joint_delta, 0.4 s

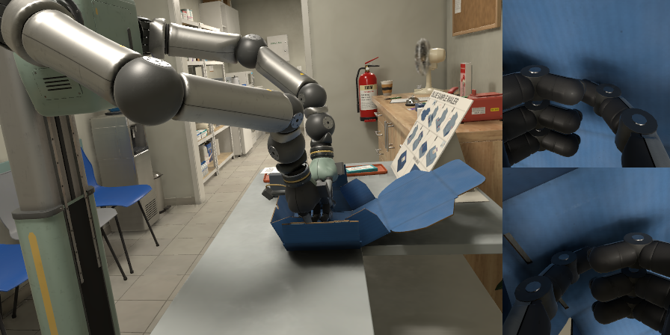R joints 62 30 -86 85 -57 -20 58, 568 -74 19, 19 26 -95, 23 93 30, 0, tips 0 1 145, 23 11 108, 0 11 108, -23 11 108. L joints 79 19 -114 69 -41 14 37, 591 39 18, 0 -39 -92, 29 88 -38, 0, tips 0 0 145, 23 -11 108, 0 -11 108, -23 -11 108. Torso joints 829. Base. Camera 604 -986 393, -18 96 -22, 98 16 -10

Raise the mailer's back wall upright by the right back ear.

R524511519529462504520504t500489505i500500501m500500500r500499501 L490507514516498459543513t500520508i500500500m500499501r500500500 B500500500
